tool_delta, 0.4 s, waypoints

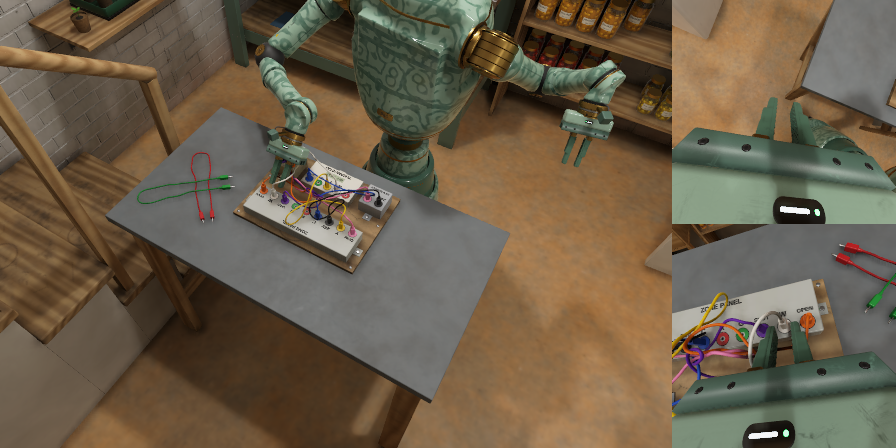R -168 1108 945, -35 73 -59, -86 0 51, 20. L 618 956 889, -18 86 -48, -94 0 35, 20. Base. Camera 1195, 0 81 58, 100 0 0

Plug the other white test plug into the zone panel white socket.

R531499408500499500499 L499500500 B500500500
